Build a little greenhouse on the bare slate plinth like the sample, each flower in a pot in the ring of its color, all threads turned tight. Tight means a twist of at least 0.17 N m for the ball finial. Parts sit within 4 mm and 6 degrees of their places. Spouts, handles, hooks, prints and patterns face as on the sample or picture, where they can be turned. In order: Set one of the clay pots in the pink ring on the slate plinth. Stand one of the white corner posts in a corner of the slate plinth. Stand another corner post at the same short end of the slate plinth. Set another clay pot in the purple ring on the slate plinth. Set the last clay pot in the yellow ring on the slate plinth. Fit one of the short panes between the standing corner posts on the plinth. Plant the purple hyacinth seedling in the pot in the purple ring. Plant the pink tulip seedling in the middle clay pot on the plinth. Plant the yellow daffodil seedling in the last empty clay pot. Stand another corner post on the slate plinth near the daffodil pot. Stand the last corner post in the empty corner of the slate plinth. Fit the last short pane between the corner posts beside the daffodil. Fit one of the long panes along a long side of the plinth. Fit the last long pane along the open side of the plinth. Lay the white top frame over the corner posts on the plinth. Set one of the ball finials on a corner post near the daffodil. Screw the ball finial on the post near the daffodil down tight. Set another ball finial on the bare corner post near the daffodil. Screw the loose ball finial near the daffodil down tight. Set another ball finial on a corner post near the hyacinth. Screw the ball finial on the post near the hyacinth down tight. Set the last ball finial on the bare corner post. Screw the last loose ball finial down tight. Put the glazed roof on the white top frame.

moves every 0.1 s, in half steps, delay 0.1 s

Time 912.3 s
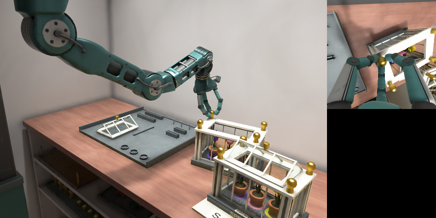C520 R552600512528594479504477403019t500483652i516509653m485509652e487559466

R504500502499590498500
R504500502499568498500
R501500502499538498500
hold
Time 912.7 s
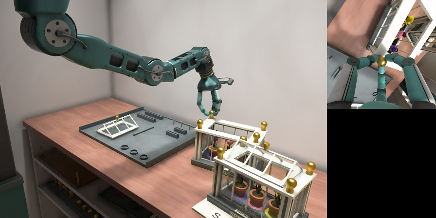C520 R552600512510593466445477420019t500483652i516509653m485509652e488548473

R500500500502502499500
hold
R498500501500500500500
Rt500505498i491495496m508496496
